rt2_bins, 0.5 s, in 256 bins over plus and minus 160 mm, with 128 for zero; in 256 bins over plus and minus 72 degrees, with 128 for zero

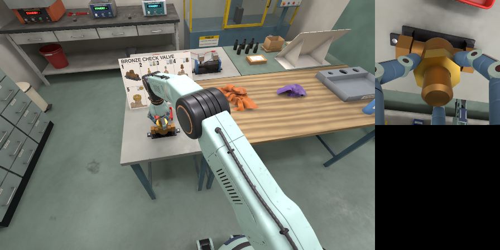R 600 278 891, -1 -1 -100, -25 -97 1, 50, tips 0 -33 146, 30 15 146, -28 19 146. Camera 48 202 1534, 63 -7 -77, -11 -99 0

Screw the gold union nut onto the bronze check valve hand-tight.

0 128 128 128 128 127 107 191 128 128 129 127 130 128 127 126 127
